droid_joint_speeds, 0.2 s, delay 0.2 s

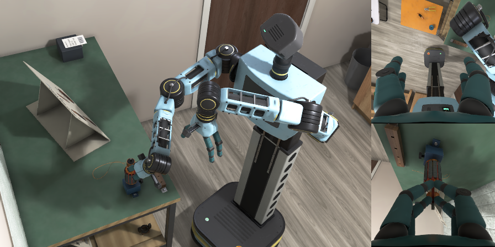R joints 82 10 -93 55 61 -108 46, 571 -193 175, -2 -59 -81, 100 -4 0, 0, tips 19 -5 131, 19 8 131, -19 9 131, -19 -10 131. L joints 138 7 -117 64 -40 97 -42, 481 31 477, 0 0 -100, 0 -100 0, 112, tips 19 66 131, 19 -66 131, -19 -66 131, -19 66 131. Torso joints 816. Base. Camera 1221 624 1631, -49 -45 -75, -73 68 7

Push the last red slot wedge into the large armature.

[-0.12, -0.08, -0.03, -0.17, -0.07, 0.13, -0.02, 1.00, 0.000, 0.000, 0.000, 0.000, 0.000, 0.000, 0.000, 0.000, 0.000, 0.000, 0.000, 0.000, 0.00, 0.00, 0.00, 0.00, 0.00, 0.00, 0.00, 0.00, 0.000, 0.000, 0.000, 0.000, 0.000, 0.000, 0.000, 0.000, 0.000, 0.000, 0.000, 0.000, 0.000, 0.000, 0.000, 0.00]
